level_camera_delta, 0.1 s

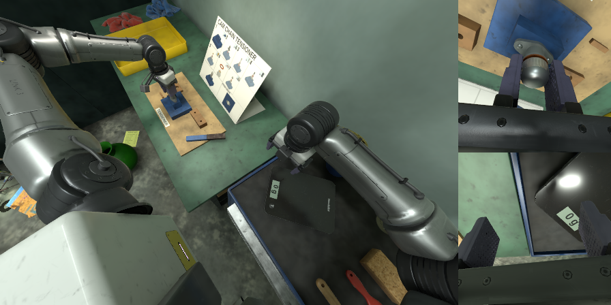R 170 438 179, 0 100 0, 63 0 -78, 94. L -266 514 530, 0 100 0, -79 0 61, 29. Base. Camera 638, 0 92 40, 100 0 0

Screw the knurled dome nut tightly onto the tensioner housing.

R500500500 L500501500500505500515 B500500500
